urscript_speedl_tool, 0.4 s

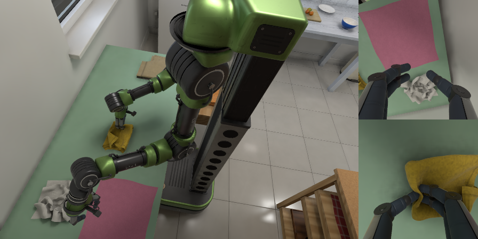R -228 1028 659, -3 98 -20, -14 -21 -97, 0, tips 0 -6 140, 12 9 143, -12 9 143. L -259 864 173, 0 100 1, -50 0 -86, 32, tips 0 25 146, 12 -24 147, -12 -24 147. Base. Camera 1190, 8 82 57, 100 -9 0

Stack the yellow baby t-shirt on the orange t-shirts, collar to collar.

speedl(in_tool([-0.001, 0.007, 0.003, 0.00, 0.00, 0.00]), a=5) # right
rq_move(255) # right
set_thumb([0.000, 0.007, -0.003]) # right
set_index([0.000, -0.005, -0.002]) # right
set_middle([0.000, -0.008, -0.001]) # right
speedl(in_tool([0.000, 0.000, 0.000, 0.00, 0.00, 0.00]), a=5) # left
rq_move(191) # left
set_thumb([0.000, 0.000, 0.000]) # left
set_index([0.000, 0.000, 0.000]) # left
set_middle([0.000, 0.000, 0.000]) # left
set_base([0.000, 0.000, 0.000])
